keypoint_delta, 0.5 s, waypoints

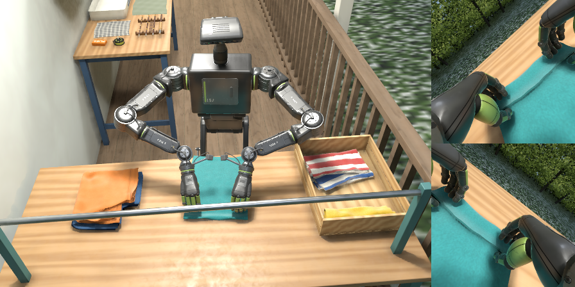R -117 1284 1067, 10 98 -17, 12 -18 -98, 27, tips 15 26 125, 21 68 126, 4 67 125, -13 68 122, -28 70 109. L 45 1284 1058, -11 98 -15, 24 17 96, 26, tips 15 -26 124, 21 -68 125, 4 -68 125, -13 -68 122, -28 -70 109. Base. Camera 2119, -2 66 75, 100 3 0

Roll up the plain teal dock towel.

R498478466501494549502512548t500500500i500500500m500499500l500500500 L498478464507494554503513545t500500500m500500500r500500500l500500500 B500500500
